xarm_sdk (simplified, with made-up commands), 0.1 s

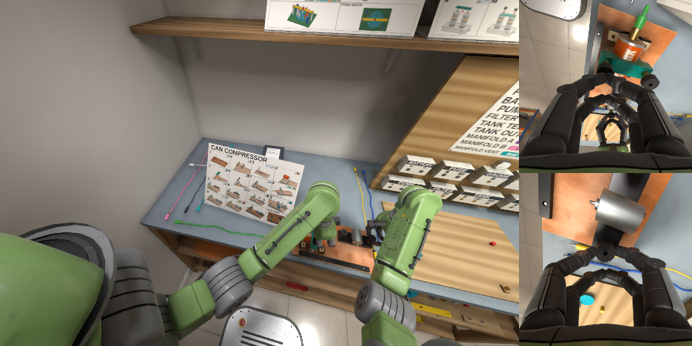R 489 -363 72, 0 0 -100, 94 35 0, 20, tips 18 -18 146, 18 18 147, -18 5 141, -18 -5 141. L 406 -141 142, 7 -25 -97, 97 23 1, 0, tips 18 4 145, 18 -5 146, -18 -5 146, -18 5 146. Base. Camera 108 17 761, 65 15 -74, 23 -97 0
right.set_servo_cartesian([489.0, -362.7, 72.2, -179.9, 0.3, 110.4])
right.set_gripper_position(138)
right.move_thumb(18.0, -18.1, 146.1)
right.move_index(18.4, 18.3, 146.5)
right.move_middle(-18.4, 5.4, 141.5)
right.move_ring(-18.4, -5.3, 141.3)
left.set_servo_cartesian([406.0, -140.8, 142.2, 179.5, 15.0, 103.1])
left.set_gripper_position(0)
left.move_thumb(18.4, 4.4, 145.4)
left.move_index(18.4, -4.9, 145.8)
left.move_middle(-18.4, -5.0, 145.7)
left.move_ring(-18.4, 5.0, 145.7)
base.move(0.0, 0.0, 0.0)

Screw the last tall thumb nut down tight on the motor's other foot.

right.set_servo_cartesian([487.1, -364.0, 72.3, -179.9, 0.2, 100.3])
right.set_gripper_position(38)
right.move_thumb(18.1, 2.5, 137.1)
right.move_index(18.4, -12.6, 131.6)
right.move_middle(-18.4, -9.5, 133.2)
right.move_ring(-18.4, 9.6, 132.9)
left.set_servo_cartesian([404.7, -139.8, 130.5, 180.1, 15.0, 103.3])
left.move_thumb(18.4, -12.7, 137.0)
left.move_index(18.4, 21.8, 131.4)
left.move_middle(-18.4, 18.7, 131.7)
left.move_ring(-18.4, -18.7, 131.7)
